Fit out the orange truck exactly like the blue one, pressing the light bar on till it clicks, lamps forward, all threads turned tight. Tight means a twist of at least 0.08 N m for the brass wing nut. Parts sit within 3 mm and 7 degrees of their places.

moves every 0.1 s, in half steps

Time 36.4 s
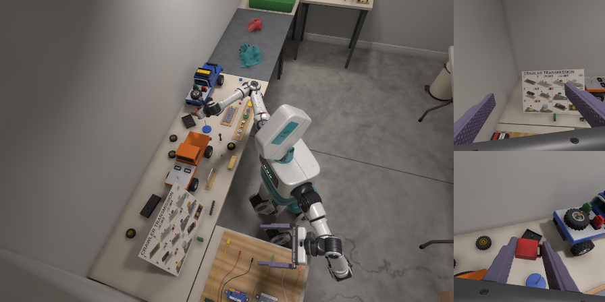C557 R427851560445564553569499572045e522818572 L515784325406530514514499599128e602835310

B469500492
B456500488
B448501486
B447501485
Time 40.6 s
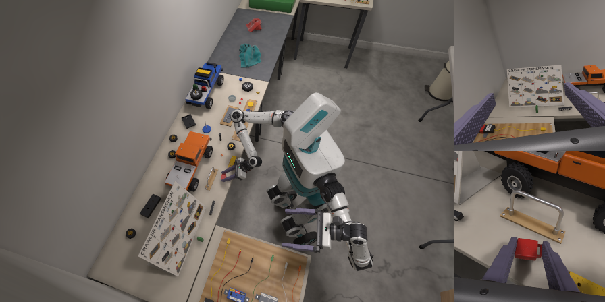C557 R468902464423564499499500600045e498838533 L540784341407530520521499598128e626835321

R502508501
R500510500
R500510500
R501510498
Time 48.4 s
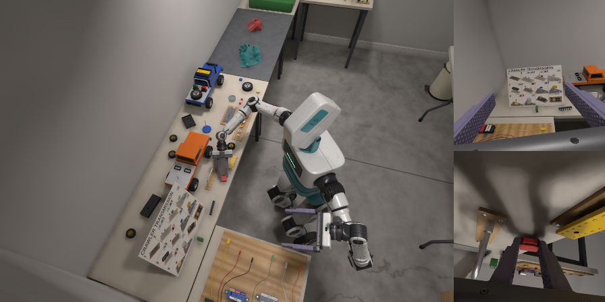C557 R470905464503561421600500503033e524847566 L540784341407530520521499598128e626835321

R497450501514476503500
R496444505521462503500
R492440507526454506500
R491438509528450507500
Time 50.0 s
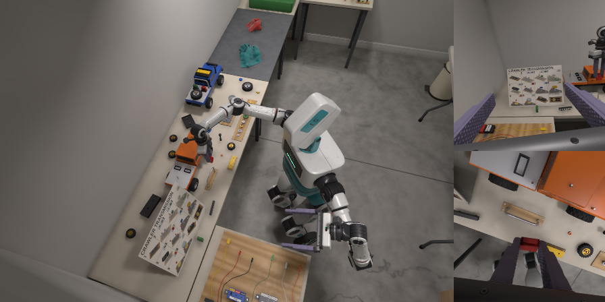C557 R451855471508600500505500600033e496805525 L540784341407530520521499598128e626835321

R438478499499450529500
R433484496497450530500
R429490495492448530500
R425494495490448529500
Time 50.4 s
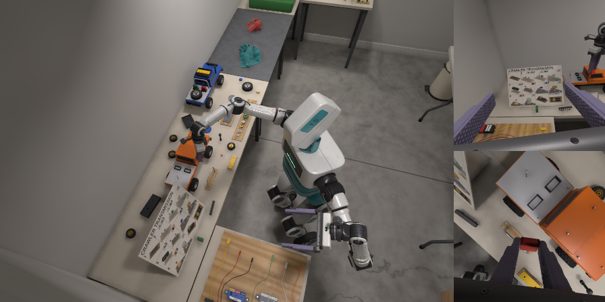C557 R436852470487599495466500594033e496803525 L540784341407530520521499598128e626835321

R426500493489448528500
R429504490485448526500
R435510491483450525500
R444516491482450523500
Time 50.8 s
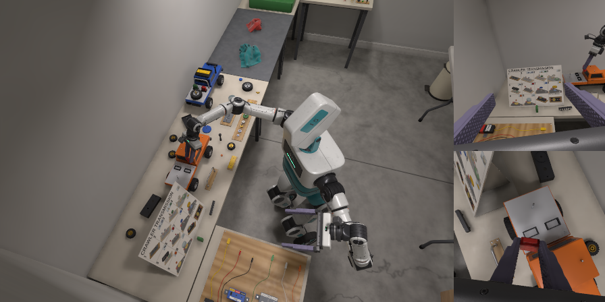C557 R421853468474593476433500574033e496807529 L540784341407530520521499598128e626835321

R456526490479448521500
R468536489477448520500
R485548490477452515500
R497554492479456512500
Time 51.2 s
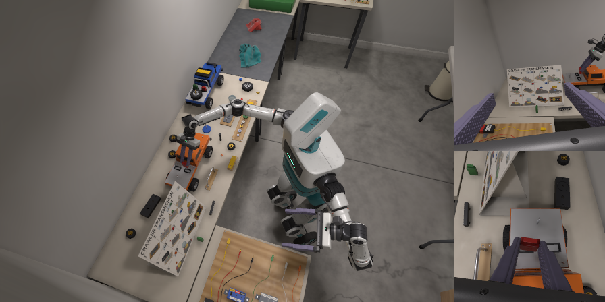C557 R415862466476584451410500544033e496817534 L540784341407530520521499598128e626835321

R503550495485470508500
R504540497491484505500
R504522497
hold
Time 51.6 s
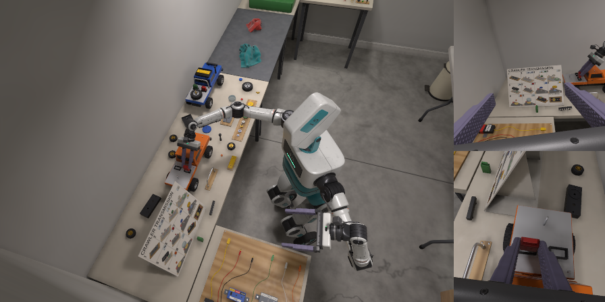C557 R416869465479580444406499534033e497824536 L540784341407530520521499598128e626835321

hold
hold
R500502500500498500500
R501506498
R501508498
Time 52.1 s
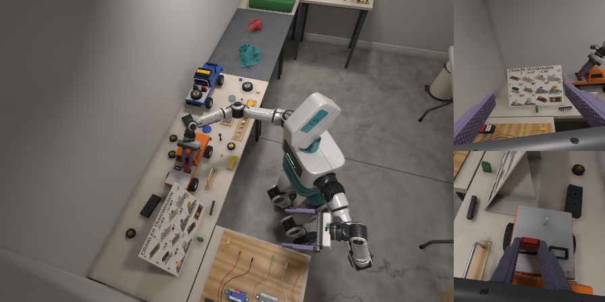C557 R416870465480580444406499533033e497825536 L540784341407530520521499598128e626835321

R500508500
R500510500
R500510500
R500510500
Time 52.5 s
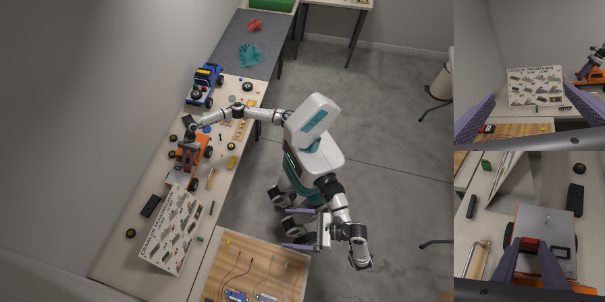C557 R416872465480580443406499533033e497826536 L540784341407530520521499598128e626835321

R499512502
R499510502
R499508502
R498506499
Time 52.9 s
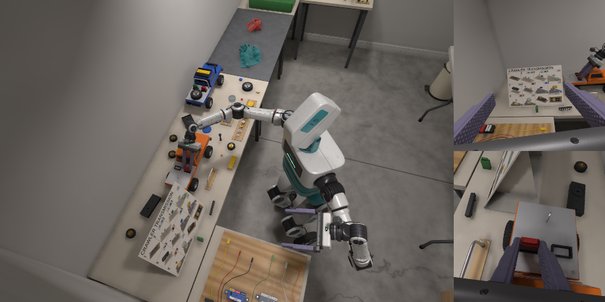C557 R416874465480580443406500533033e497827536 L540784341407530520521499598128e626835321

hold
hold
R500502500502500501515
hold
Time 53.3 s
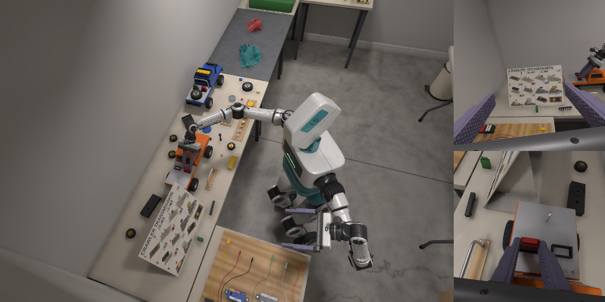C557 R416874465480580444406499533033e497827536 L540784341407530520521499598128e626835321

hold
hold
hold
hold
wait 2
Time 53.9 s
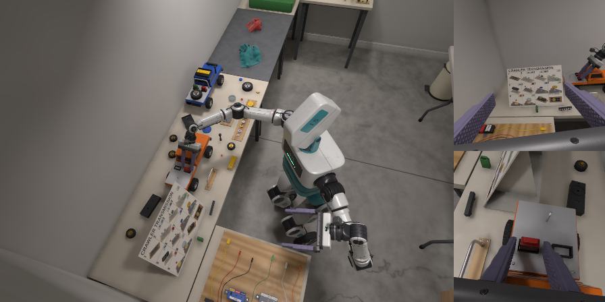C557 R416874465480580444406499533048e497827536 L540784341407530520521499598128e626835321

R501478507
R503456512498504499500
R501438512497514501500
R499432511497522501500
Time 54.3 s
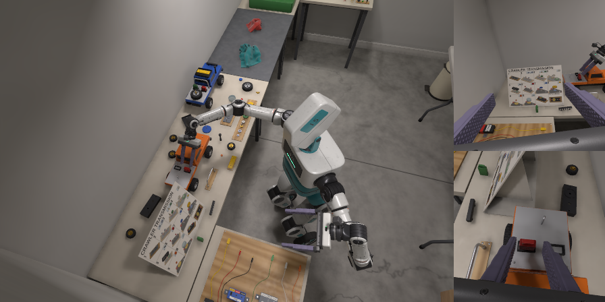C557 R416864467475579445408499540048e498823539 L540784341407530520521499598128e626835321

R507440530496532503500
R521456557495540502540
R536470586494546504540
R544480606494550504540
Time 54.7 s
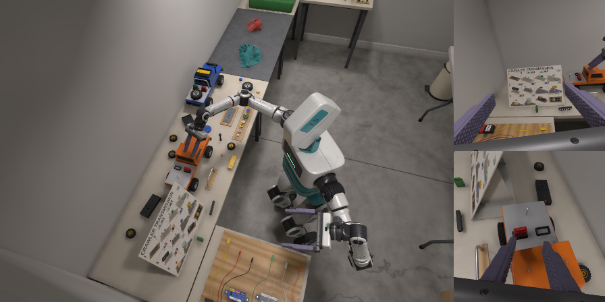C557 R422855482456577453426498567056e507820555 L540784341407530520521499598128e626835321

R550490613494550504540
R550496613494548504540
R550498616496548503528
R552500617498548504500
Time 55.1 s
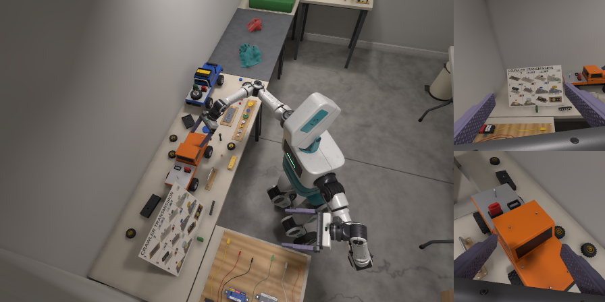C557 R433853508438573471456499590116e527820574 L540784341407530520521499598128e626835321

R552500617498546504500
R551500618497546505500
R551500618497548505500
R553500619498548504500
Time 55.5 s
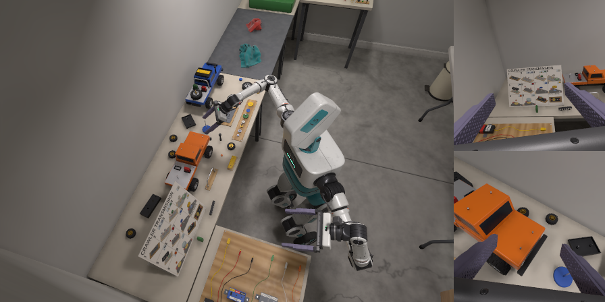C557 R443853531429570490486500599116e548820584 L540784341407530520521499598128e626835321

R553500619500548504500e578504518
R553500619502548505500e575508514
R556498618502546505500e572506508
R558500619502546505500
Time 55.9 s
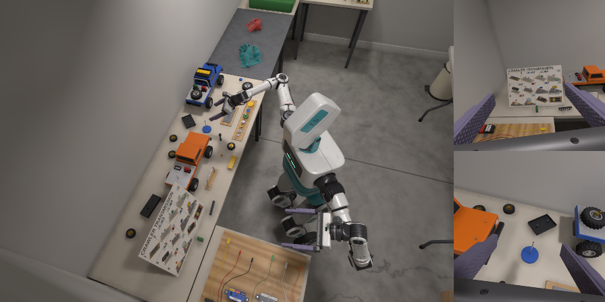C557 R457853561428566520527500596116e566821587 L540784341407530520521499598128e626835321

R558500619502548505500
R559500620503548504500
R559500620503548504500
R559502620505548504500e538502496
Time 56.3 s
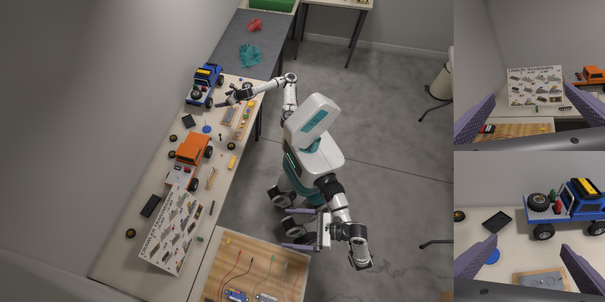C557 R470853588438563546560500580116e580821586 L540784341407530520521499598128e626835321

R562510619505550504500e529504496
R563516617505550504500e524500496
R562524615507550503500e516498499
R564532611507550503500e503498499
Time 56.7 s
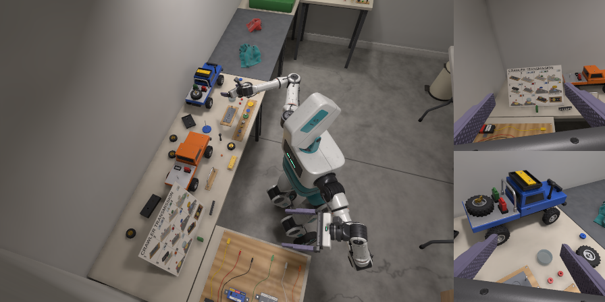C557 R484857614458559569585500552116e585821585 L540784341407530520521499598128e626835321

R563540608505550503500e495500502
R562546606506550501500
R560552600506550501500
R559560598506548501500
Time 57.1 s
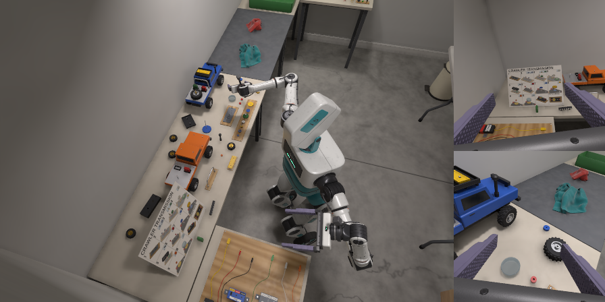C557 R498868637487555583599500516116e582821586 L540784341407530520521499598128e626835321

R557566592506548501500
R556570587507548499500e442512505 Le500498500
R553570583507546499500e435514502
R549566577505542498500e430512497
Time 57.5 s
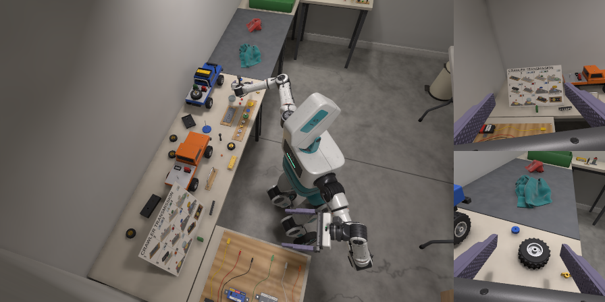C557 R511883657518550585598500480116e570823587 L540784341407530520521499598128e626835321

R538550559503532499500
R522532537502522501500
R510516516500510500500
hold
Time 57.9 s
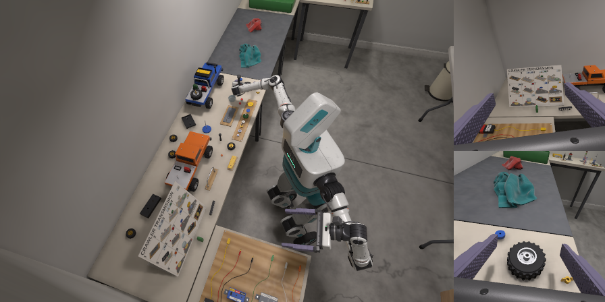C557 R516889664530548582594500466116e560824586 L540784341407530520521499598128e626835321

hold
hold
hold
hold
R504516506
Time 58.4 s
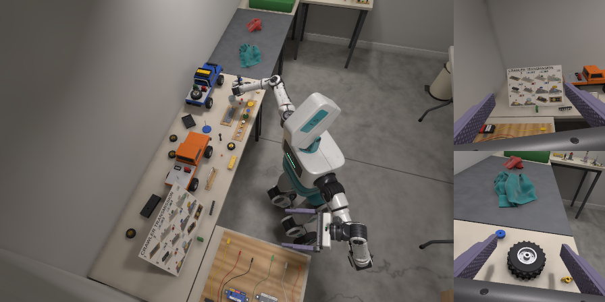C557 R516890664529549582594500467116e560824586 L540784341407530520521499598128e626835321

R505532512
R506540514
R506542516
R505538513e466494497
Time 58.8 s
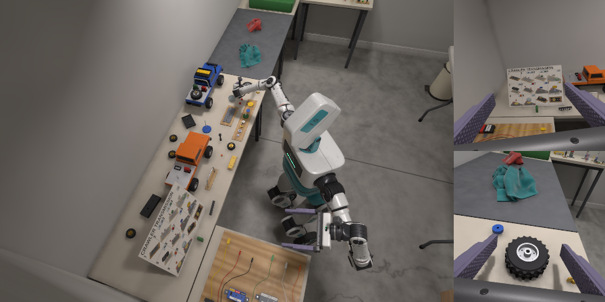C557 R517898668529548582594500467116e555824585 L540784341407530520521499598128e626835321

R504532511e465496494
R504528511e472500493
R503522508
R503514504
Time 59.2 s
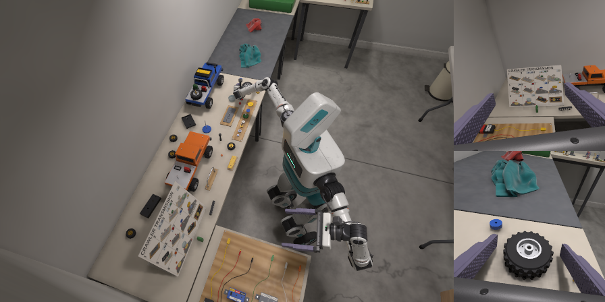C557 R518904670529548582594500467116e548824584 L540784341407530520521499598128e626835321

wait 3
R500500500500500500460
R500500500500500500460
R500500500500500500460
hold
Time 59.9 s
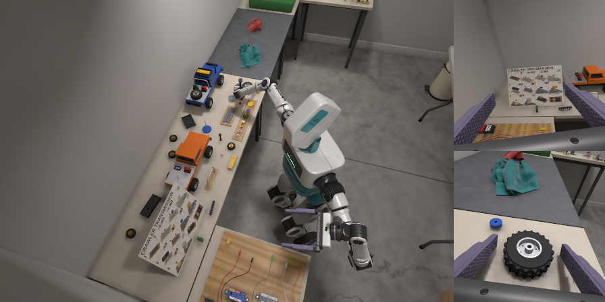C557 R518904670529549582594500467116e548824584 L540784341407530520521499598128e626835321

R500500500500500500460
R500500500500500500460
R500500500500500500490
R500500500500500500490
R498492499500500500490
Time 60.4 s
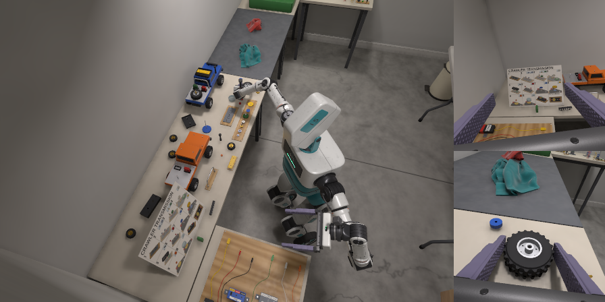C557 R518904669529549582594500467086e548824584 L540784341407530520521499598128e626835321

R497480496
R486466487500494500500
R465450472500486500500
R445438458500480500500
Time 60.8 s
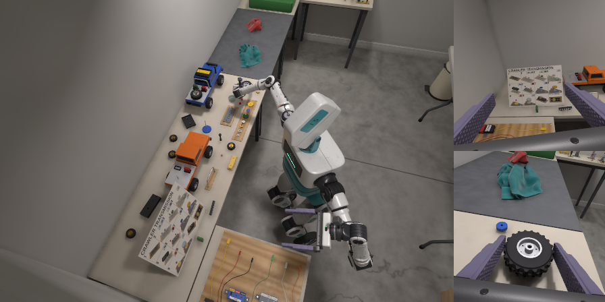C557 R514897666525549583596500472086e555822586 L540784341407530520521499598128e626835321

R431428446501476498500
R423424438503472499500
R421426433502472501500
R420432426500472500500
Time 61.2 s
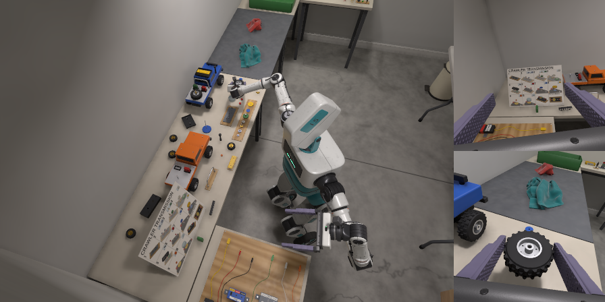C557 R500883655510549587599500489086e562820587 L540784341407530520521499598128e626835321

R422440418500470500500
R424450410502470501500
R426456404502470501500e491506500
R428464401500470500500e483512498
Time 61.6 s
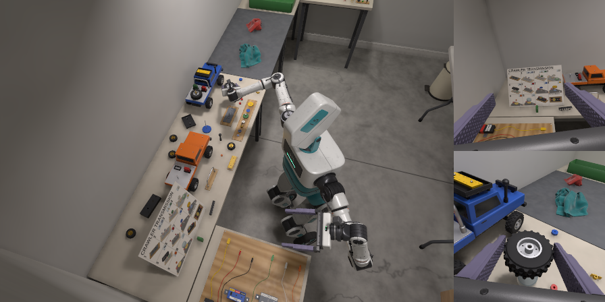C557 R483870635490549587599500512086e562820586 L540784341407530520521499598128e626835321

R430468397500470500500
R434474392500470500500
R436478389500472500500
R438478390500472500500
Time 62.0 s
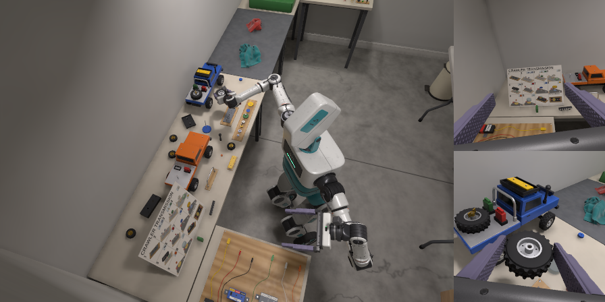C557 R468863612470549582594500534086e555821586 L540784341407530520521499598128e626835321

R436480389500470500500
R436480389500470500500
R436480389500472500500
R437478387500472500500
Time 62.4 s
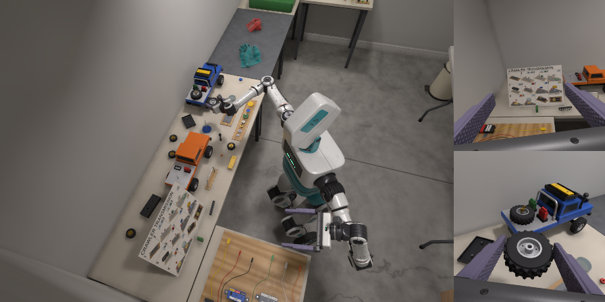C557 R452858584451549572583499556086e543822582 L540784341407530520521499598128e626835321

R440478386500470500500
R440478386500470500500
R439480388500470500500
R437480387499470502500e440496464
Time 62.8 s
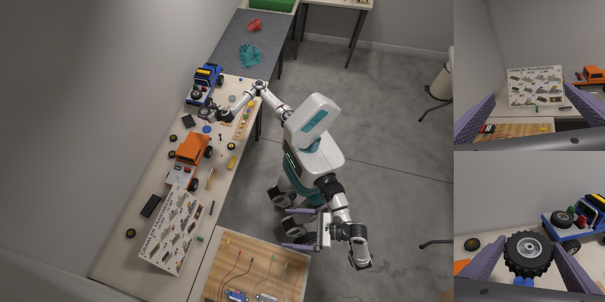C557 R438853559436549560568499574086e530823576 L540784341407530520521499598128e626835321

R438480385499472502500e441494462
R441478384500470500500e442496459
R441478384500470500500e447498454
R441478384499470502500e452494452
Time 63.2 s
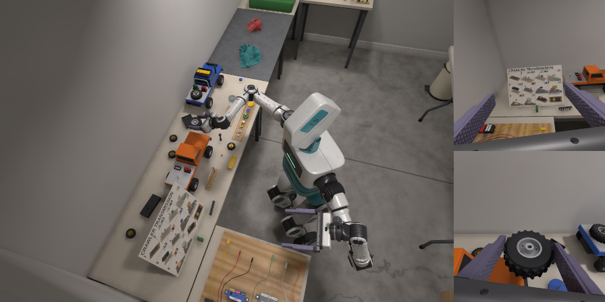C557 R424849533425549544550499587086e517822566 L540784341407530520521499598128e626835321

R442480385499470502500e453494450
R443484383500470500500e455496447
R447488381500470500500e459494447
R450494378499468502500e461496443
